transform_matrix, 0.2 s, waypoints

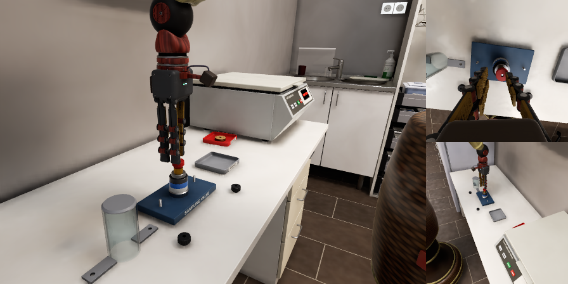R 466 -415 886, 0 0 -100, -69 -72 0, 34. Base. Camera 620 133 1112, -39 -86 -34, -91 40 2
matrix: 0.723 -0.691 0.003 0.466 -0.691 -0.723 -0.002 -0.415 0.004 0.000 -1.000 0.886; gripper: 0.034
base: 0.000 0.000 0.000

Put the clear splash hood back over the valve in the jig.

matrix: 0.998 0.060 0.001 0.554 0.060 -0.998 -0.007 -0.335 0.001 0.007 -1.000 0.889; gripper: 0.074
